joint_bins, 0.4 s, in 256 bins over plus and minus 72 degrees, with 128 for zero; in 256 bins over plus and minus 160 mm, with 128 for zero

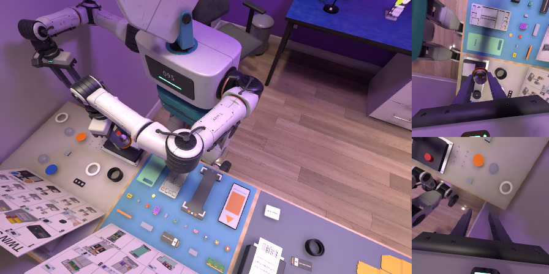R joints 122 98 -104 121 -84 108 -3, 300 -450 146, 0 0 -100, 47 -88 0, 50. L joints 102 2 -85 91 -77 95 29, 370 -69 165, 0 0 -100, 88 48 0, 42. Torso joints 303. Base. Camera 495 387 826, -41 -27 -87, -58 81 2

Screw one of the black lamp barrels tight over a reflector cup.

127 114 130 129 136 125 143 124 133 133 133 130 134 134 127 83 128 128 128 128
